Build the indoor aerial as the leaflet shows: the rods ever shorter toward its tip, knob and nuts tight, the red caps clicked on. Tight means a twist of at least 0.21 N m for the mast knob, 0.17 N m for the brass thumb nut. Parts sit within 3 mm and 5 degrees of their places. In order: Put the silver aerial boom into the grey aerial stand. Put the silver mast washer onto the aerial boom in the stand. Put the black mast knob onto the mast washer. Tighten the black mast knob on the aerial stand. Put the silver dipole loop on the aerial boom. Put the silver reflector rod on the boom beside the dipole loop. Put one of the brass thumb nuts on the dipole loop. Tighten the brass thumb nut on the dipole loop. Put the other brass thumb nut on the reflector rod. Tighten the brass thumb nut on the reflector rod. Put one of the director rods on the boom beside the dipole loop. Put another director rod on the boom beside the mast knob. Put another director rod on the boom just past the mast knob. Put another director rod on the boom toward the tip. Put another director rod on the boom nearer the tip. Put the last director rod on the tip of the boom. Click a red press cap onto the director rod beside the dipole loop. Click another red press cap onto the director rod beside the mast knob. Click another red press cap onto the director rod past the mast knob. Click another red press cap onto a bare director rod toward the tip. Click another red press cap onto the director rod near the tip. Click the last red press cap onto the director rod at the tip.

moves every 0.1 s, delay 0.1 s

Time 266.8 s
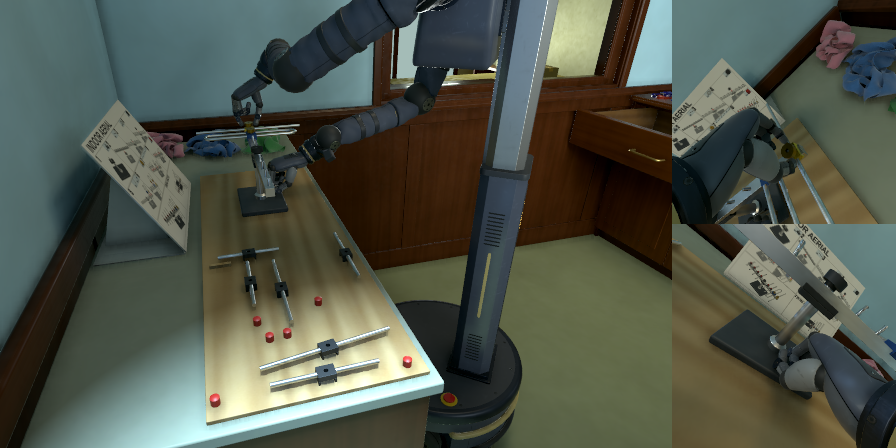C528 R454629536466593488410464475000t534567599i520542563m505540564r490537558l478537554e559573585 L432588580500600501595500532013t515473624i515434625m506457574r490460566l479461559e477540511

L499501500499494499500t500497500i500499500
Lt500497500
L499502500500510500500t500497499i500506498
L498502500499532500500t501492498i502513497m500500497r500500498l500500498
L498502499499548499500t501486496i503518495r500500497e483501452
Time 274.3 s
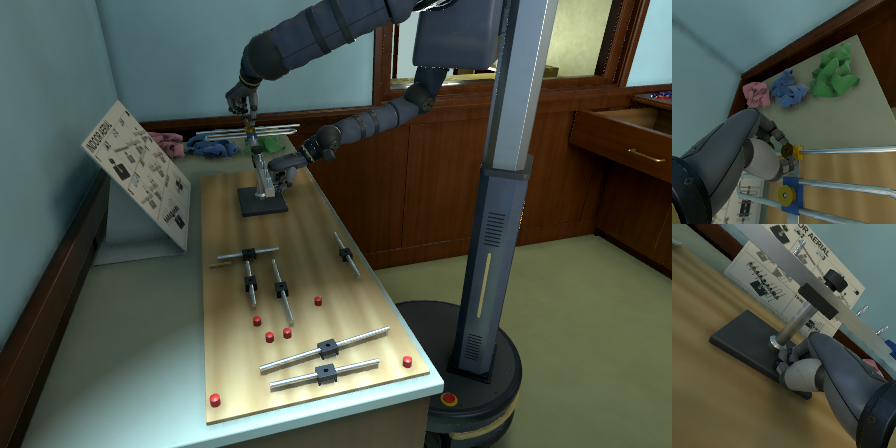C528 R454629536466593488410464475000t534567599i520542563m505540564r490537558l478537554e559573585 L432589580500600499555499416009t516471624i515437625m507456566r490459558l479460553e464529483

L498501499500535498500m500500497r500499498l500499498
Rt499490508 L498501499501535499500
L498501499501532499500t500491498i502511497
L498501499501519499500t500497499i500503499m500500501r500500501l500500501
L498501499500503499500t500501500i500499500r500501501e499497502
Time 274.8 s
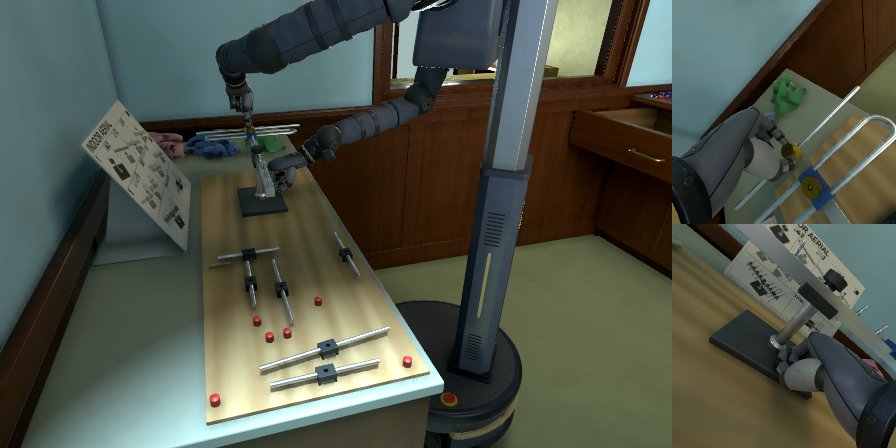C528 R454629536466593488410464475000t534567599i520542563m505540564r490537558l478537554e559573585 L432588580500600499496499400010t516471624i515437626m507456563r490458556l478459551e464528488

L498502499499484500500t500502500i500498500
L498502499499470500500t500503500i500497500e499501485
L499502500500465499500t500505500i500496500m500500501r500500501e504511487
L499501500501463500500i500495499m500501505r500501503l500500502
L498500501500463500500m500501507r500501506l501502505
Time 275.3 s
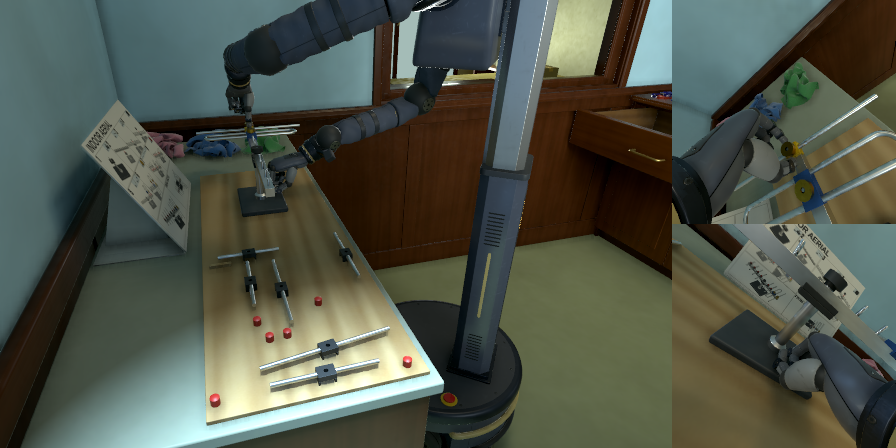C528 R454629536466593488410464475000t534567599i520542563m505540564r490537558l478537554e559574585 L432589580501600499544499410017t516476624i515431625m507456566r490459558l478459553e465530482

L498501501500461500500i500498500m499500506
L498501501500455501500m499500505l500500503
L498502501499450501500i500501500m500500502r500500502l500500502
L498501501499447500500i500501500m500500502r500500502
L499501501499445500500t500496500i500505500r500500502l501501502
